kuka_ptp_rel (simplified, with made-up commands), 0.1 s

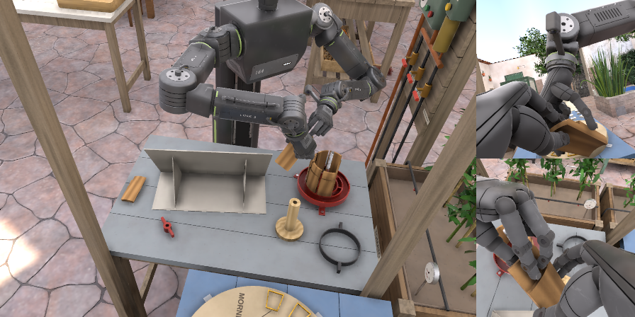R joints 98 51 -101 107 110 -66 30, 437 -128 1107, -59 12 -80, 73 51 -46, 48, tips 12 7 104, 20 67 105, 5 69 105, -9 36 47, -18 35 42. L joints 44 32 -63 126 21 -36 63, 428 -98 1133, 11 -75 -65, -70 41 -59, 3, tips 12 -29 105, 20 -43 106, 5 -45 105, -8 -34 48, -18 -34 44. Torso joints 831. Base. Camera 1031 -722 1837, -61 39 -69, 52 86 3

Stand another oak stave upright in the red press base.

R: PTP_REL {A1 0.56, A2 -0.53, A3 0.62, A4 -1.54, A5 1.01, A6 -1.22, A7 -0.76}
R: GRIP(51.4)
R: SET_thumb({thumb_x 0.0, thumb_y -1.2, thumb_z 0.0})
R: SET_index({index_x 0.0, index_y 1.1, index_z 0.0})
R: SET_middle({middle_x 0.0, middle_y 1.6, middle_z 0.0})
L: GRIP(0.0)
